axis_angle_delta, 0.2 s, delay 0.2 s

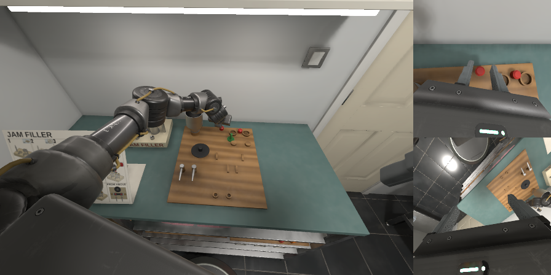R 266 -183 488, 11 16 -98, 20 96 18, 110. L 785 193 64, 64 3 -77, 5 -100 0, 38. Base. Head 21 46. Camera 125 30 645, 64 25 -72, 36 -93 0

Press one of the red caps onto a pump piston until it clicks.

right position: 0.0 -0.1 0.0
left position: 0.0 0.0 -0.5; rotation: 0.50 -0.35 -0.79 0.2
base: 0.0 0.0 0.0
head: -0.1 0.0
